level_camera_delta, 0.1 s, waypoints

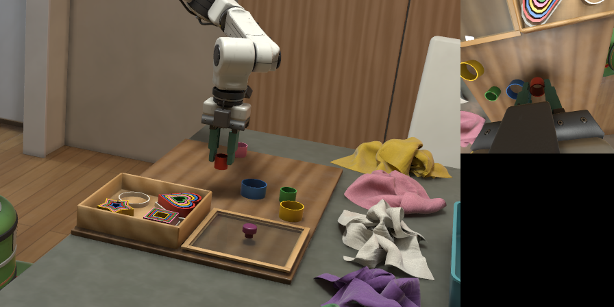R 40 541 1582, 0 100 0, -96 0 26, 29. Base. Camera 643, 3 32 95, 99 -11 0

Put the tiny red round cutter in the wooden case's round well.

R381500421500499500497 B500500500
